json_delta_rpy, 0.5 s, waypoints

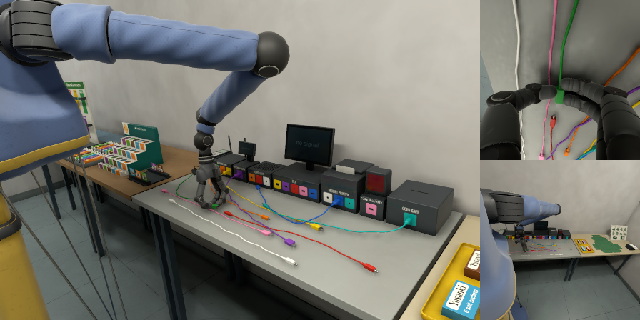R 507 -318 6, -11 -12 -99, 99 -11 -10, 7, tips 0 -16 157, 15 10 159, -15 16 159. Base. Camera -368 -1119 570, 77 56 -31, 57 -82 -9

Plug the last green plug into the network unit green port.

{"arm": {"position": {"x": 21.9, "y": 28.5, "z": 49.2}, "rotation": {"roll": -0.2, "pitch": -0.2, "yaw": 7.0}, "grip": 0.00, "thumb": {"thumb_x": 0.0, "thumb_y": 14.2, "thumb_z": -7.8}, "index": {"index_x": 0.0, "index_y": -10.9, "index_z": -5.8}, "middle": {"middle_x": 0.0, "middle_y": -12.9, "middle_z": -5.9}}}
